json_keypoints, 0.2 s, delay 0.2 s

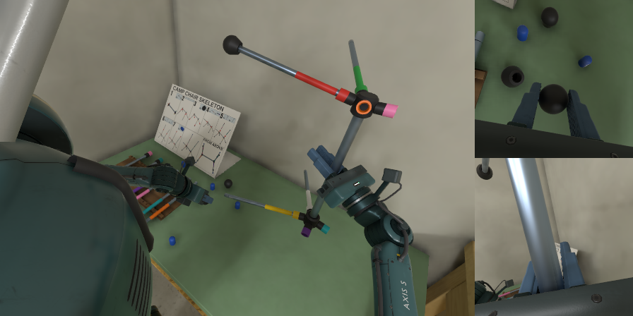R 560 -21 380, 19 95 26, 98 -20 1, 18. L 427 242 84, 62 -2 -78, 21 -96 18, 34. Base. Camera 121 -186 677, 57 55 -61, 74 -67 8
{"right": {"points": [537.0, -134.3, 348.9, 541.3, -16.9, 379.9, 578.7, -24.6, 380.5]}, "left": {"points": [352.7, 244.2, 178.1, 432.7, 216.3, 89.0, 421.5, 268.5, 79.1]}, "base": [0.0, 0.0, 0.000]}

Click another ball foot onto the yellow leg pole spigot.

{"right": {"points": [537.0, -133.9, 349.6, 550.1, -18.3, 380.8, 569.9, -22.4, 381.2]}, "left": {"points": [408.2, 276.4, 200.4, 495.2, 225.9, 134.2, 490.1, 239.4, 120.3]}, "base": [-0.1, 0.0, 0.000]}
